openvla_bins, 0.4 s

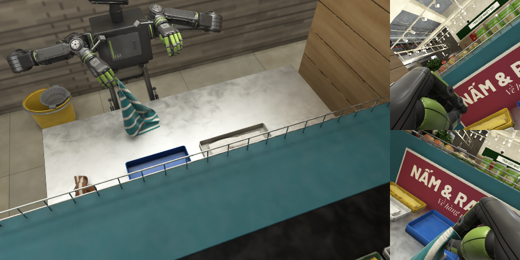R -353 -209 1474, 48 71 51, 49 26 -83, 0, tips 15 40 125, 21 50 126, 5 48 125, -12 47 122, -28 49 110. L -101 -333 1450, 30 93 20, -32 -10 94, 0, tips 14 -44 120, 24 -45 124, 4 -48 124, -12 -51 122, -28 -53 109. Base. Camera 2164, -2 -64 -77

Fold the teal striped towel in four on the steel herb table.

101 124 113 103 140 163 0 128 128 128 128 128 128 128 128 128 128 128 128 128 128 128 131 139 152 137 100 104 0 126 144 133 129 119 132 128 123 131 128 128 128 128 128 128 128 128 128
